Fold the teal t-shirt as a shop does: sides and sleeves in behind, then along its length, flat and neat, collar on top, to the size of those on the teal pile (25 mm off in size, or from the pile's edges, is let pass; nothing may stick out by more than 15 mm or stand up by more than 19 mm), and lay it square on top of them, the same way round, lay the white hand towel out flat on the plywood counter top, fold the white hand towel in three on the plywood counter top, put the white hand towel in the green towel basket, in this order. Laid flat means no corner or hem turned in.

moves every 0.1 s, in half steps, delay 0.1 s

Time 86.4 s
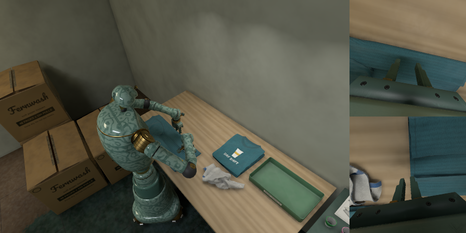C542 R481842494500600500429500571014e480778422 L460842567500600500558500418040e396781600

L498496494 B482478500
B478473500
B475469501
B473467501
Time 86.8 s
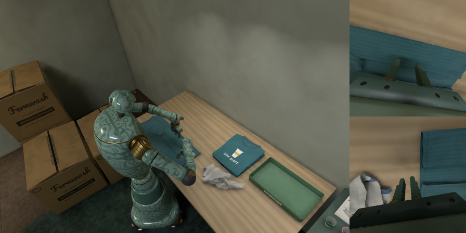C542 R479842479500600500429500571014e478778408 L458842552500600500558500418040e393781585

B472467500
B473467500
B475470500
B478473500
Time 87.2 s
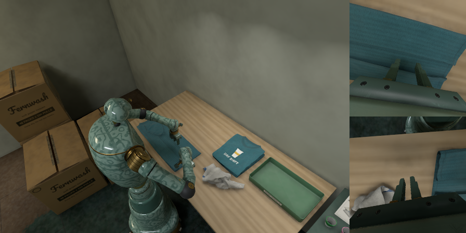C542 R476842461500600500429500571014e476778389 L455842533500600500558500418040e391781567

B482478500
B486483500
B492490500
hold
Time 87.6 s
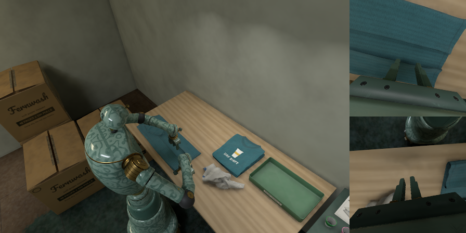C542 R475842451500600500429500571014e475778379 L454842523500600500558500418040e390781557

hold
hold
hold
hold
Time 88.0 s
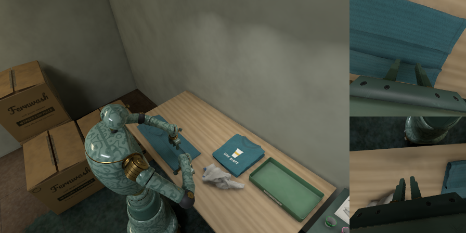C542 R475842451500600500429500571014e475778380 L454842524500600500558500418040e390781557

hold
hold
hold
R499498498 L500498500
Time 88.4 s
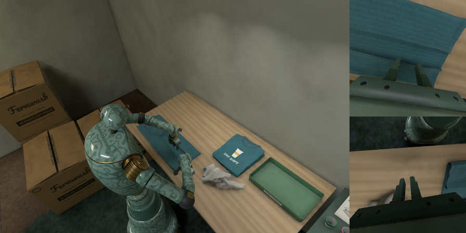C542 R475842451500600500429500571014e475778380 L454842524500600500558500418040e390781557

Re506506498 L500496500e502508508
R500498500e510514499 Le505514511
Re512518498 Le507518515
R501496502e515518500 Le509518516
